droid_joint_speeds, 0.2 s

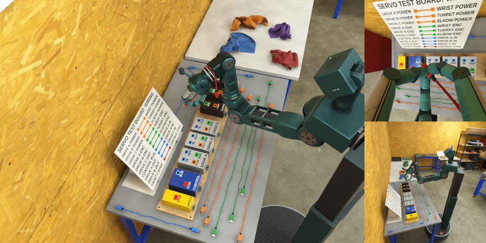R joints -10 62 104 62 -109 150, 551 224 463, 28 39 -88, 2 -92 -40, 4, tips 0 -4 147, 11 7 150, -12 7 150. Torso joints 706. Base. Camera -207 841 1556, 49 -38 -78, -66 -75 -5

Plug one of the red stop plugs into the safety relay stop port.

[-0.13, -0.22, 0.24, -0.35, -0.02, 0.02, 0.99, 0.000, 0.000, 0.000, -0.005, 0.000, 0.000, 0.000, 0.000, -0.005, 0.000, 0.000, 0.000, 0.00]
